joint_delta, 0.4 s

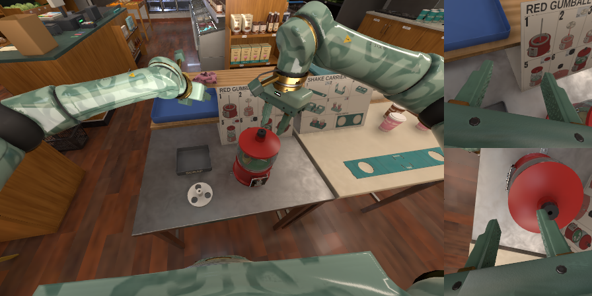R joints 95 41 -76 109 -132 130 78, 437 -177 347, 0 -1 -100, 84 54 -1, 46. L joints 90 26 -86 92 66 -65 -110, 636 36 332, 70 -32 -64, -42 -91 0, 60. Torso joints 381. Base. Camera 128 -6 633, 64 -5 -77, -8 -100 0

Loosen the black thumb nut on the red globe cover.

R450458532419427522908500 L499500500499499502499500 T501 B500500500
